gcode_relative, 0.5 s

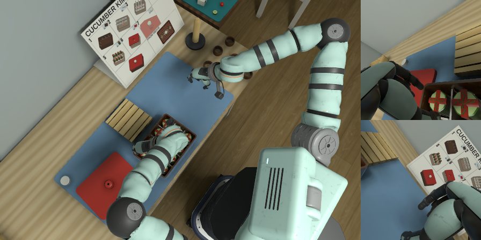R 515 -243 161, 0 0 -100, 98 18 0, 28, tips 13 11 104, 13 67 105, 6 37 62. L 525 69 103, 5 5 -100, -73 -68 -7, 28, tips 12 -11 105, 13 -67 105, 5 -37 62. Base. Camera 300 165 1105, 18 -26 -95, -80 -60 1

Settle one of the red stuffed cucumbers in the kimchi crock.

T1 G91 G1 X0.0 Y0.4 Z0.1 A0.0 B0.0 C0.0 S28.1
T2 G91 G1 X2.8 Y0.2 Z-5.5 A-0.2 B0.0 C1.8 S28.0
